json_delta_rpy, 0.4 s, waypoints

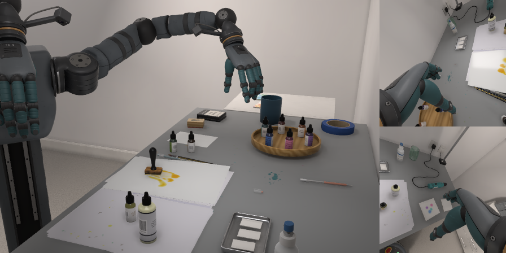R 380 47 265, 0 0 -100, 100 0 0, 96, tips 15 -12 123, 21 106 124, 4 106 125, -13 107 122, -28 104 102. L 195 590 212, 0 0 -100, -100 0 0, 92, tips 15 12 123, 19 -106 124, 4 -84 123, -13 -91 122, -28 -98 105. Camera 1082 43 470, -86 39 -33, 41 91 0

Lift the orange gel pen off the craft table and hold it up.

{"right": {"rotation": {"roll": 0.1, "pitch": -0.1, "yaw": 0.0}}, "left": {"position": {"x": -0.4, "y": 0.0, "z": -0.2}, "rotation": {"roll": 0.1, "pitch": -0.1, "yaw": 0.0}, "grip": 0.75, "thumb": {"thumb_x": 0.0, "thumb_y": -0.1, "thumb_z": 0.0}, "index": {"index_x": -3.5, "index_y": -0.1, "index_z": 0.1}, "middle": {"middle_x": 2.0, "middle_y": 41.0, "middle_z": -44.0}, "ring": {"ring_x": 3.0, "ring_y": 51.0, "ring_z": -52.0}, "little": {"little_x": 5.8, "little_y": 58.8, "little_z": -42.6}}}
